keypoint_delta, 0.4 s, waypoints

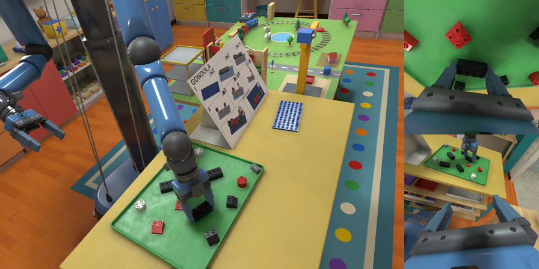R -552 516 652, 76 53 -38, -21 -35 -91, 94. L -86 682 472, 15 97 -21, 81 -1 58, 65. Base. Camera 709, -8 64 76, 99 12 0

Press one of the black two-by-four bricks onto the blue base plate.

R500500500 L500499500489499493510499508 B500500500
